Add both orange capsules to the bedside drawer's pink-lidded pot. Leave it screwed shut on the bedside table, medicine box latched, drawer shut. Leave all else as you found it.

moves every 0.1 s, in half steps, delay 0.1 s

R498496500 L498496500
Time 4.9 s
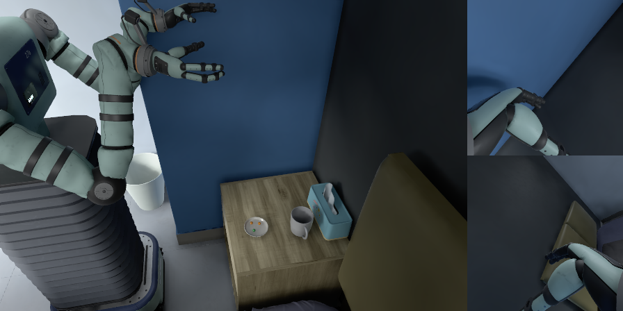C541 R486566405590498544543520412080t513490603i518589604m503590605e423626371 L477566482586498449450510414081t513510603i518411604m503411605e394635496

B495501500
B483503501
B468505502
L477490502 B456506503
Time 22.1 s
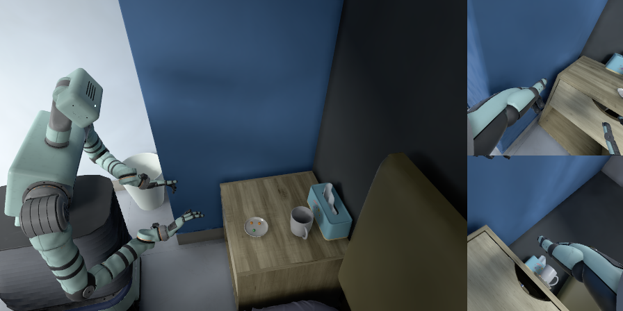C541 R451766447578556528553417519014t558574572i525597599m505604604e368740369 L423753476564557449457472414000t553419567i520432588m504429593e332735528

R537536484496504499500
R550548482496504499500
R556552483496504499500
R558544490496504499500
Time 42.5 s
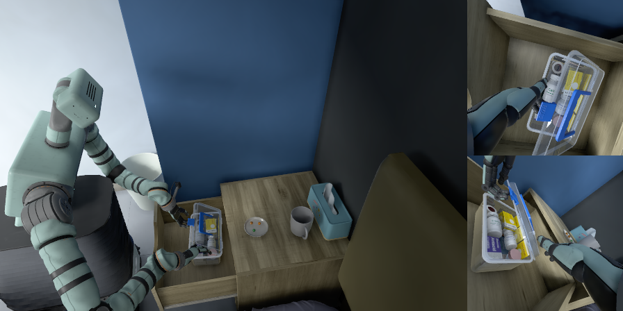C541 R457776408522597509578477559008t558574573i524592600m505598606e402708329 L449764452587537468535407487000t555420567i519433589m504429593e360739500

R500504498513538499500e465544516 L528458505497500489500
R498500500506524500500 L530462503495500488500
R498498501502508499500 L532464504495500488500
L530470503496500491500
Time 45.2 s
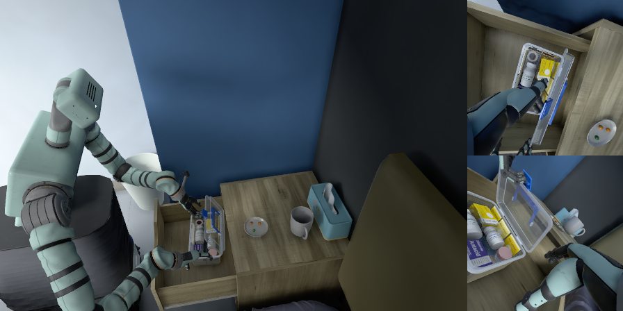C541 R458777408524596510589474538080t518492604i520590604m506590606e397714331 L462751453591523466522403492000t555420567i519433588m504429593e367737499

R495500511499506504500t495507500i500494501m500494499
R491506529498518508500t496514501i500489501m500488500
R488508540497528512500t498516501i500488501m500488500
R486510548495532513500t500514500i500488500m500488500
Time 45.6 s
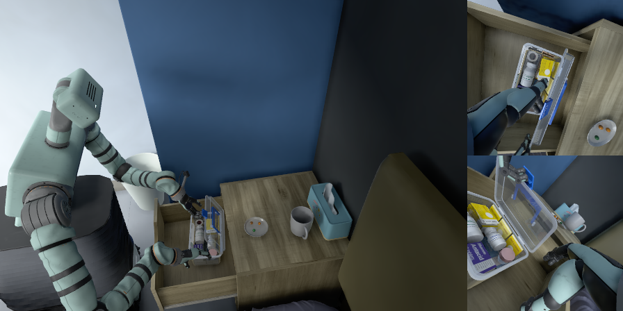C541 R456779413519598507594479527065t513502604i520579605m506580605e395721338 L462751453591523466522403492000t555420567i519433588m504429593e367737499

R491512553495534511500t500506500i500488500m500488500
R495512554498534510500t500502500i500499500m500497500
R501514554498534510500t500508500i500498500m500497500e493544595
R505516553498534508500t500503500i500498500m500498500e499534597
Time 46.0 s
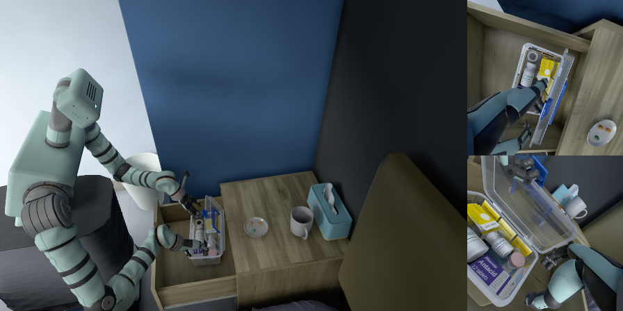C541 R455782423512599501599488505051t513508604i520572606m506572605e393730352 L462751453591523466522403492000t555420567i519433588m504429593e367737499

R509516548500532506500t500505500i500497500
R514520536500528506500t501510499i500493500m500493499
R518522525500524506500t500501500i500499500m500499500
R520524517502522507500t500497500i500499500m500499500
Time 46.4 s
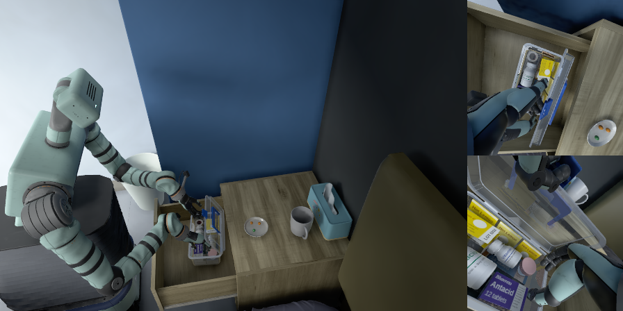C541 R458788433506600499598494480037t513517604i520567606m506567605e393736374 L462751453591523466522403492000t555420567i519433588m504429593e367737499

R522524512502522507500
R522522510502520507500
R516520508500514506500
R507518504
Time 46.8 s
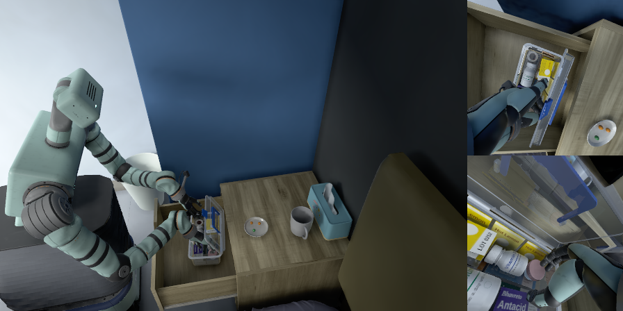C541 R462794435500600500594500467043t513512604i520568606m506568605e395736382 L462751453591523466522403492000t555420567i519433588m504429593e367737499

R500514502
R496510501
R491506504
R486504505 L498498500
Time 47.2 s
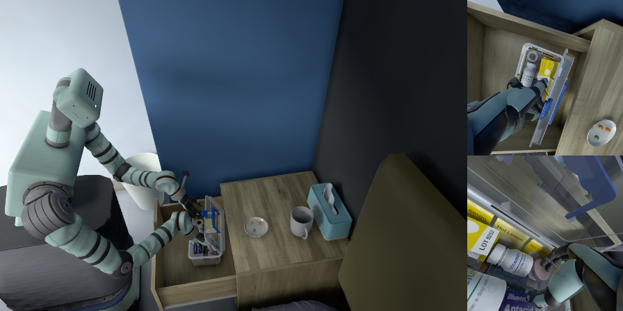C541 R462797436500600500594500466044t513511604i520568605m506568605e396735385 L462751453591523466521403492000t555420567i519433588m504429593e367737499

R484504506
R482504506e500500500
R484498506i500498500
R491490504
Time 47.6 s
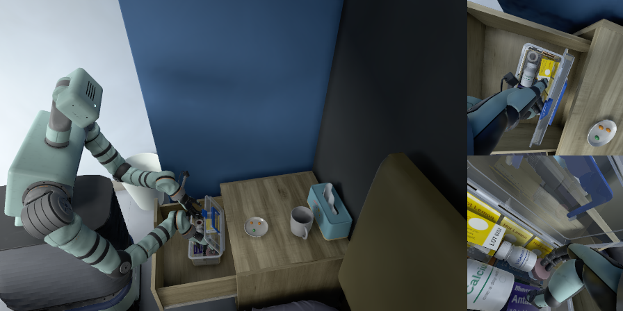C541 R459797438500600500594499466044t513511604i520569605m506568605e395736385 L462751453591523466522403492000t555420567i519433588m504429593e367737499

R502486499500504498500
R511488497499508496500
R509494496
R504496499
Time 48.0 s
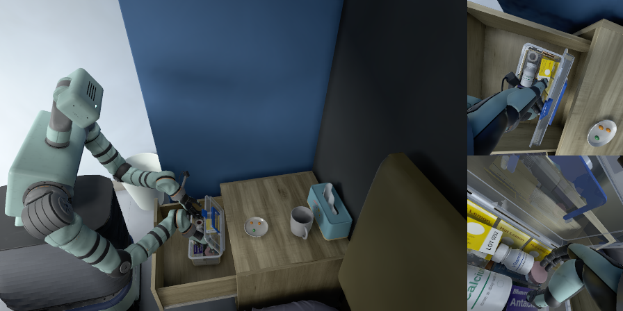C541 R460795437502600499593498463043t513511604i520567605m506568605e395736386 L462751453591523466522403492000t555420567i519433588m504429593e367737499

hold
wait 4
R499496498
hold
hold
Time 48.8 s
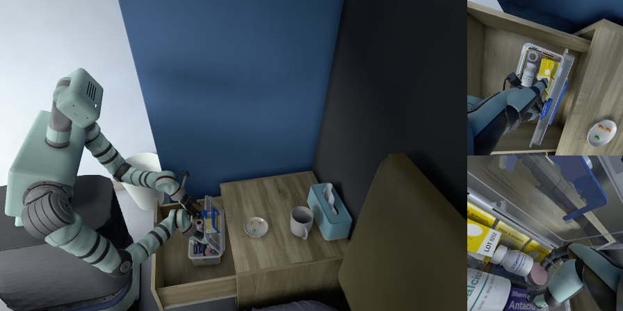C541 R461795437502600499593498463043t513511604i520567605m506568605e395736386 L462751453591523466522403492000t555420567i519433588m504429593e367737499

hold
hold
Re488504514
R500498500e478506521
R512502493497508495500e500500518 L499496506500502500500
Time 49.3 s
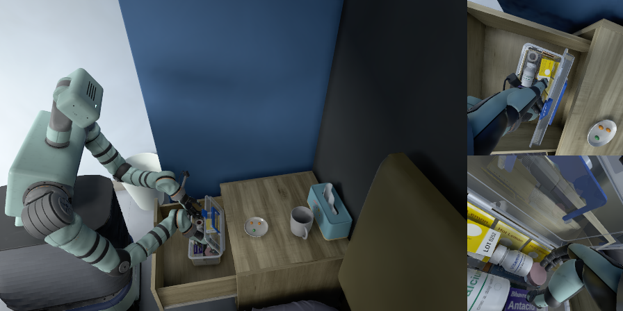C541 R461795437502600499593498463043t513511604i520567605m506568605e392737388 L462751453591523466522403492000t555420567i519433588m504429593e367737499

R528504488496514493500e522490518 L498496510500504500500
R523508491497512495500 L498496508500504500500
R509508496500506500500t500502500i500498500m500498500
R500508498t500503500
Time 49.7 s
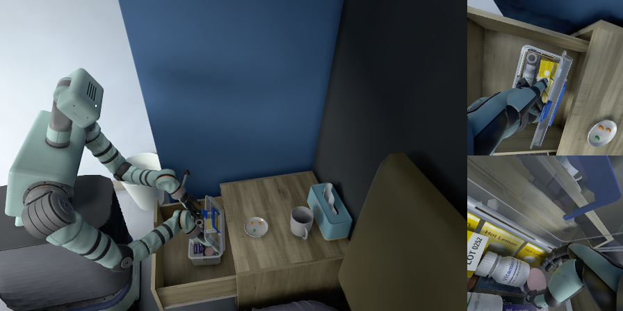C541 R465797435505600497589495455043t513511604i520567605m506568605e395735391 L462751454590523464522403491000t555420567i519433588m504429593e367737501

R498506500502500500500t500501500i500499500m500499500 L500498500
R498506500501498502500t500501500m500499500 L500498500
R500506498501498504500
R500502500501500502500
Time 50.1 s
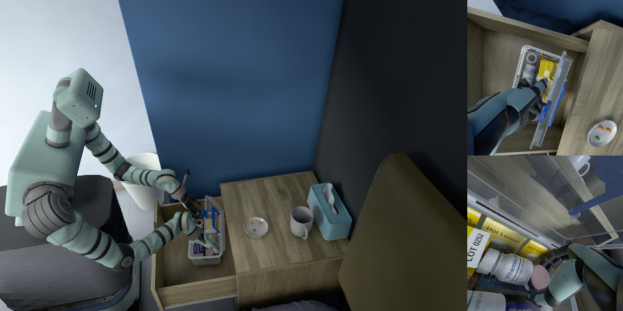C541 R465800435502600498590497456040t513513604i520566605m506566605e396735391 L462751454590523464521403491000t555420567i519433588m504429593e367737501

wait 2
Rt500504500i500495500m500496500
Rt500505500m500495500
Ri500495500m500495500
Rt500502500i500499500m500499500
Rt500508499i500497499m500498499
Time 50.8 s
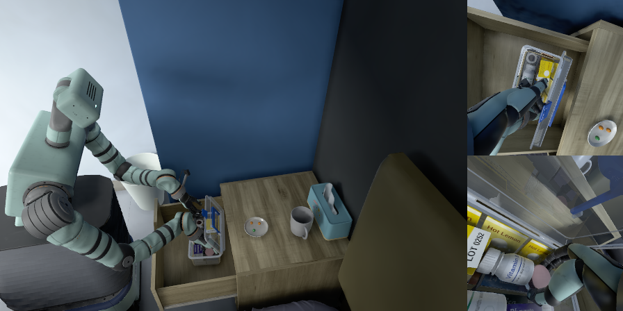C541 R465800435502600499590498456036t513514605i520563606m506563606e396735391 L462751454590523464521403491000t555420567i519433588m504429593e367737501

Rt501514497i499495498m500495498
Rt501515497i499494499
Rt501515497i499492499m499493498
hold
